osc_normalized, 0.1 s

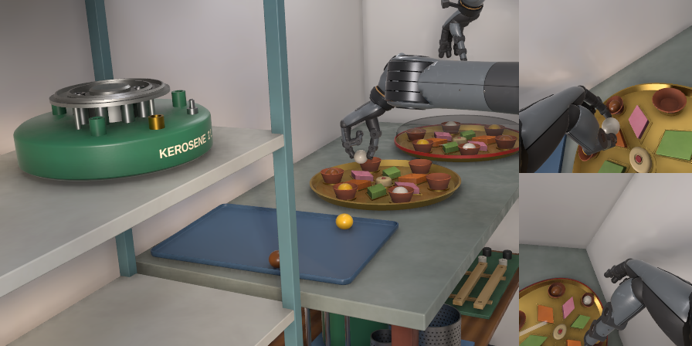R 657 -489 248, -1 1 -100, 77 -64 -1, 96, tips 17 -13 122, 29 106 123, 6 107 125, -18 107 121. L 668 -11 86, 0 0 -100, -93 -37 0, 15, tips 17 -23 123, 25 -66 125, 6 -44 69, -13 -41 62. Base. Camera -270 1459 568, 62 -73 -29, -77 -63 -7

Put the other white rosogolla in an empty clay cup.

[0.000, 0.000, 0.000, 0.000, 0.000, 0.000, -1.00, 0.000, 0.000, 0.000, 0.000, 0.000, 0.000, 0.000, 0.000, 0.000, 0.000, 0.000, 0.000, 0.053, -0.138, -0.002, -0.002, 0.007, -0.029, 0.99, 0.000, 0.000, 0.000, 0.000, 0.000, 0.000, 0.000, 0.000, 0.000, 0.000, 0.000, 0.000, 0.000, 0.000, 0.000]
